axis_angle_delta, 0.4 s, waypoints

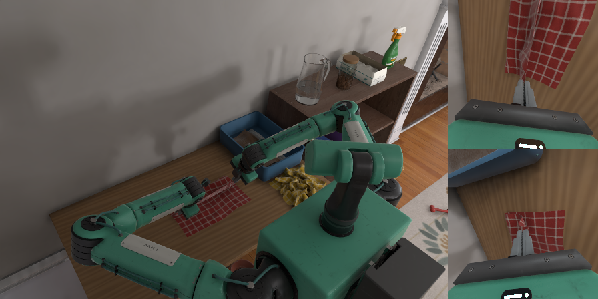R 584 -167 79, 41 1 -91, -91 0 -41, 2. L 582 106 78, 41 -1 -91, -91 1 -41, 2. Base. Camera -177 554 1158, 57 -49 -66, -62 -78 4

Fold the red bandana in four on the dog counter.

right position: -2.4 -0.2 -1.8; rotation: 0.01 -1.00 0.00 3.2; gripper: 0.4
left position: -2.0 0.0 -1.7; rotation: 0.09 -0.98 0.16 3.2; gripper: 0.3
base: 0.0 0.0 0.0
